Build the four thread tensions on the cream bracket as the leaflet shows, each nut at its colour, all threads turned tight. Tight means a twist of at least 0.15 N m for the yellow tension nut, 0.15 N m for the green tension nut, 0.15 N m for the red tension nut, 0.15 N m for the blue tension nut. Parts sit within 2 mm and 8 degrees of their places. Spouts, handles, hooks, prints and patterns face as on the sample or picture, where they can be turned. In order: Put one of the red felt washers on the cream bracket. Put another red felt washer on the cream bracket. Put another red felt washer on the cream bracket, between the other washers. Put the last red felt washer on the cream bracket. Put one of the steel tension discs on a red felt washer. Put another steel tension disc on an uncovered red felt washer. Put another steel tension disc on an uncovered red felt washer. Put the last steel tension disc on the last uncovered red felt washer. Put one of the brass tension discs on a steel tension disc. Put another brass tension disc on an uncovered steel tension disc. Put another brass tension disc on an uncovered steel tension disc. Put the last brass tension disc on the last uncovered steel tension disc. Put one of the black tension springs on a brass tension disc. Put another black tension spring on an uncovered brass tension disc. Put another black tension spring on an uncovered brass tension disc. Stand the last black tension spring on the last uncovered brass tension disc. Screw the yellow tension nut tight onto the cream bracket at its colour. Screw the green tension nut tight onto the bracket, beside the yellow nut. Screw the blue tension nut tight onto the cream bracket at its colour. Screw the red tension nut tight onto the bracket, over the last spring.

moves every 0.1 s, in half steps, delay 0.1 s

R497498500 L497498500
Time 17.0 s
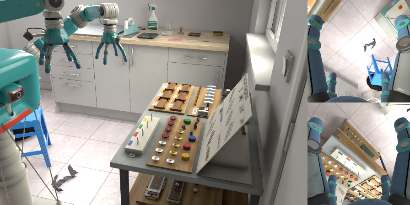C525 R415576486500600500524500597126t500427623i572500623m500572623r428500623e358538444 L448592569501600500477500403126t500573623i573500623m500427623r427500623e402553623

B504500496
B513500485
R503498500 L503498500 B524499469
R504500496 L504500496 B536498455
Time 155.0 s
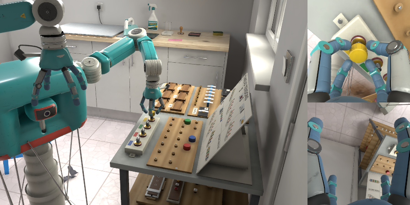C525 R437576419500600500566500575126t500427623i572500623m500572623r428500623e367538409 L498646537500600500600500507036t500525623i525500623m500475623r475500623e478578604

L500498500500392500500
L500498500501392499500
L499498501503390500500
L499498501501390501500
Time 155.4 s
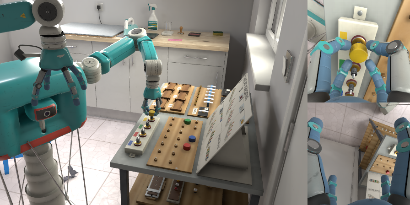C525 R437576419500600500566500575126t500427623i572500623m500572623r428500623e367538409 L498646537500600500562500578036t500525623i525500623m500475623r475500623e478578604

L500498500500392500500
L499498501501416499500
L499498501500460500500
L500496500500490500500
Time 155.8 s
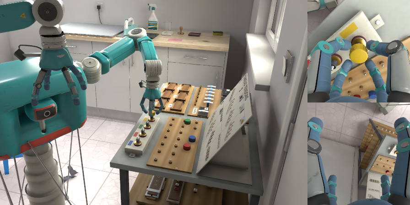C525 R437576419500600500566500575126t500427623i572500623m500572623r428500623e367538409 L498646537500600500509500600036t500525623i525500623m500475623r475500623e478577604

hold
hold
L497498500t500496500i496500500m500504500r505500500
hold
Lt500496500i496500500m500504500r505500500
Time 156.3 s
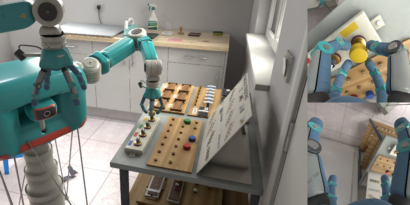C525 R437576419500600500566500575126t500427623i572500623m500572623r428500623e367538409 L498646537500600500509500600034t500523623i524500623m500476623r477500623e478578604

L499498501500508500500t500496500i496500500m500504500r505500500
L499498501500546500500t500496500i496500500m500504500
L500498500499586501500t500498499i497500499m500503499r505500498
L500498500497604500500t500498499i495500498m500504498r507500497
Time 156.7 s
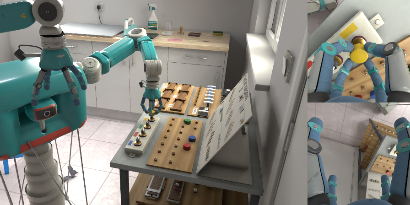C525 R437576419500600500566500575126t500427623i572500623m500572623r428500623e367538409 L498646537500600500532500595026t500520623i520500623m500480623r480500624e478578604

L500498500497608500500t500497498i495500497m500505497r507500496
L499496501499608499500r506500497
L499496501499608499500
L499496501500610500500
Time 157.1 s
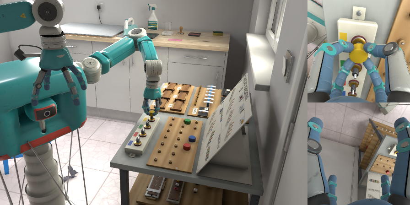C525 R437576419500600500566500575126t500427623i572500623m500572623r428500623e367539409 L498646537500600500590500543025t500519622i520500622m500481622r481500623e478577604

L500496500500610500500
L500496500497608500500
L499496501497608500500
L499496501497608500500
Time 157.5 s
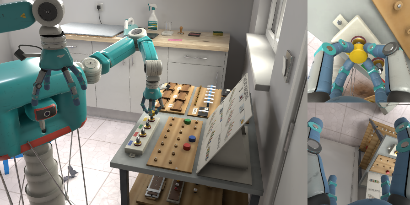C525 R437576419500600500566500575126t500427623i572500623m500572623r428500623e367538409 L498646537500600500593500463025t500519622i520500622m500480622r481500623e478577604

L500496500499610499500
L500496500499610499500
L499496501500608500500i495500498r507500497
L500496500499608501500r506500497
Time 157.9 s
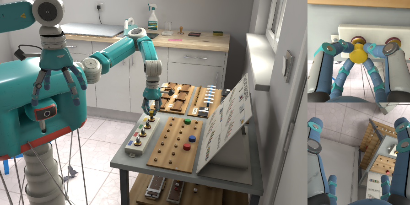C525 R437576419500600500566500575126t500427623i572500623m500572623r428500623e367538409 L498646537500600500536500407025t500519622i520500622m500480622r481500623e478578604

L500496500497610500500
L500496500497610500500
L500496500499608499500m500505498r508500497
L500496500500608500500i496500499m500504499r507500498
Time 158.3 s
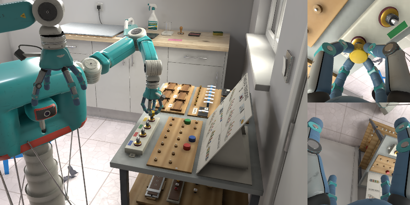C525 R437576419500600500566500575126t500427623i572500623m500572623r428500623e367538409 L498647537500600500456500410025t500519622i519500622m500480622r481500623e478578604

L499494501499608501500i495500498m500505498r508500497
L500496500497610500500t500496498i494500498m500506498r509500496
L500496500497610500500t500497499i495500498m500505498r508500497
L499496499499608499500m500504499r507500497
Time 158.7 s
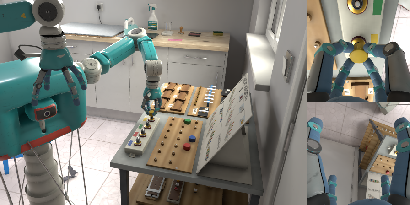C525 R437576419500600500566500575126t500427623i572500623m500572623r428500623e367539409 L498647537500600500404500471025t500519622i519500622m500481622r481500623e478577604

L499496499500608500500t500496498m500505498r508500496
L500496500499610501500t500497498m500504498r507500497
L500496500497610500500t500496498i494500498m500505498r508500496
L497494500497608500500t500495498i493500497m500506498r509500496
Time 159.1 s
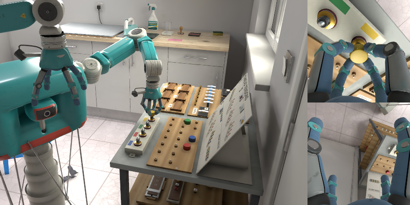C525 R437576419500600500566500575126t500427623i572500623m500572623r428500623e367539409 L498647537500600500413499550025t500520622i519500622m500481622r481500623e478577604

L497496500500600500500
L500496500500564500500t500496499i494500498m500505498r508500497
Lt500498499i496500498m500503498r506500497
L499496501500504500500t500497499m500503499
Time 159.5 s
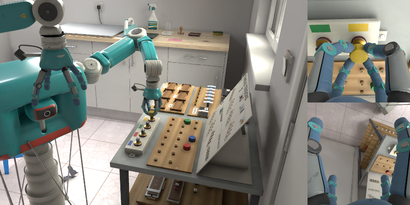C525 R437576419500600500566500575126t500427623i572500623m500572623r428500623e367538409 L498646537500600500455500589025t500520622i520500622m500481622r481500623e478577604

Lr506500498
Li495500498
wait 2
L499496499t500499499i498500499m500502499r503500498
L499496499500492500500t500501500i499500500m500501500r500500499
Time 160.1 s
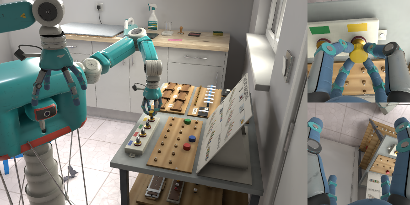C525 R437576419500600500566500575126t500427623i572500623m500572623r428500623e367538409 L498646537500600501456499590026t500520622i520500622m500480622r481500623e478578604

L500496500500454500500t500502500i502500500m500498500r498500500
L499496501500414500500t500502500i503500500m500497500r497500500
L499496501501396499500t500502500i503500500m500496500
L497498500503392500500r497500500
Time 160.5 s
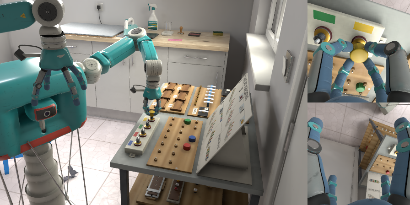C525 R437576419500600500566500575126t500427623i572500623m500572623r428500623e367538409 L498646537500600500416500554030t500522622i522500622m500478622r478500623e478577604

L497498500501392501500t500502500i502500500r497500500
L499498501500392500500m500498500
L499498501501390499500
L499498501501390499500t500501501i501500501m500499501
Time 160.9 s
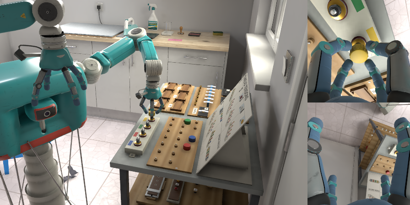C525 R437576419500600500566500575126t500427623i572500623m500572623r428500623e367539409 L498646537500600500403500475035t500524623i524500622m500476623r476500623e478577604

L500498500501392499500
L500498500501392501500
L499498501501390501500
L499498501501390499500
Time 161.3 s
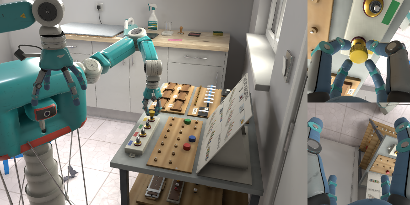C525 R437576419500600500566500575126t500427623i572500623m500572623r428500623e367539409 L498646537499600500452500412036t500525623i525500623m500475623r475500623e478577604

L499496501501392499500
L497496500500392500500
L499498501501390501500
L499498501503390500500
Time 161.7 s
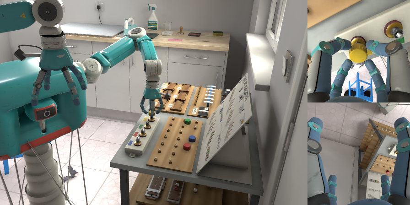C525 R437576419500600500566500575126t500427623i572500623m500572623r428500623e367538409 L498646537500600500531500405036t500525623i525500623m500475623r475500623e477577604

L500498500503392500500
L499498499501392499500
L499498501501390499500
L499498501500392500500
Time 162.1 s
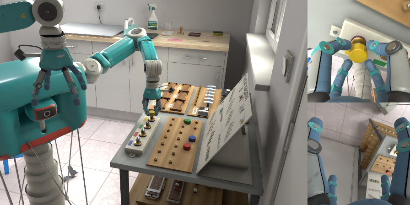C525 R437576419500600500566500575126t500427623i572500623m500572623r428500623e367539409 L498646537500600500591500458036t500525623i525500623m500475623r475500623e478577604

L499498501501392501500
L499498501503390500500
L499498499503390500500
L499498499501392499500
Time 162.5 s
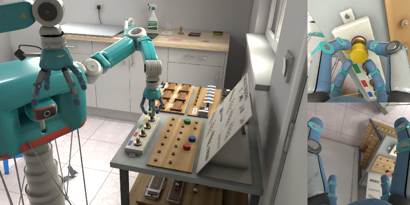C525 R437576419500600500566500575126t500427623i572500623m500572623r428500623e367539409 L498647537500600501592500538036t500525623i525500623m500475623r475500623e478577604

L499498501501392499500
L499496501500392500500
L499496501500390500500
L499498501501398501500
